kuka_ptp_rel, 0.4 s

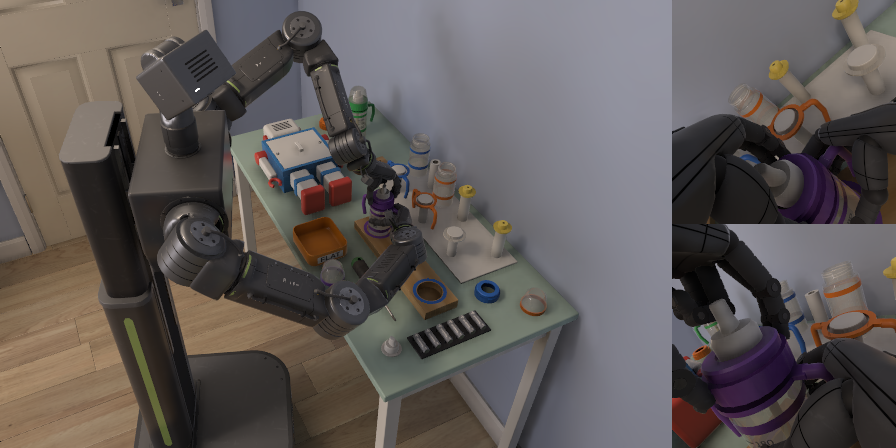R joints 56 8 -77 64 124 -38 -3, 484 178 72, -59 68 -42, 76 65 0, 50, tips 13 7 104, 18 69 106, 3 70 106, -10 69 102, -23 65 92. L joints 119 39 -134 125 56 -69 118, 484 179 131, 0 0 -100, -92 -40 1, 53, tips 13 -6 104, 20 -72 105, 5 -71 105, -8 -34 52, -17 -33 47. Torso joints 651. Base. Camera 241 -1026 1147, 8 74 -67, 99 -10 0

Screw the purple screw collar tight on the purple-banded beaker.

R: PTP_REL {A1 -0.07, A2 0.00, A3 0.10, A4 -0.12, A5 0.07, A6 -0.12, A7 -0.16}
R: GRIP(35.6)
L: PTP_REL {A1 -7.53, A2 15.98, A3 8.88, A4 -4.40, A5 10.87, A6 23.23, A7 -60.97}
L: GRIP(38.3)
L: SET_ring({ring_x 0.1, ring_y 0.1, ring_z -2.2})
L: SET_little({little_x -0.7, little_y -0.9, little_z -3.2})
